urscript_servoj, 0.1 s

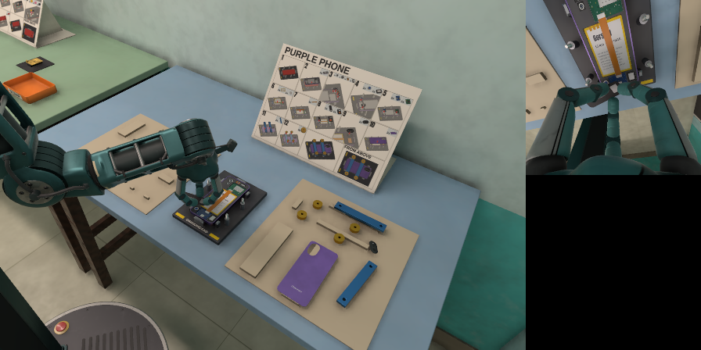R joints -1 5 98 40 -94 105, 419 78 74, 0 1 -100, -14 -99 -1, 16, tips 0 -17 152, 14 8 152, -14 8 151. Torso joints 805. Base. Camera 354 -531 719, 25 69 -68, 96 -29 6
servoj([-0.0172, 0.0955, 1.7041, 0.7021, -1.6490, 1.8393])
rq_move(227)
set_thumb([0.000, -0.017, 0.152])
set_index([0.014, 0.008, 0.152])
set_middle([-0.014, 0.008, 0.151])
set_torso([0.805])
set_base([0.000, 0.000, 0.0000])

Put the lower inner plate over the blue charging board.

servoj([0.0293, 0.0987, 1.6757, 0.6683, -1.5516, 1.9186])
rq_move(253)
set_thumb([0.000, -0.015, 0.151])
set_index([0.012, 0.007, 0.151])
set_middle([-0.012, 0.007, 0.150])
set_base([0.000, 0.000, 0.0001])
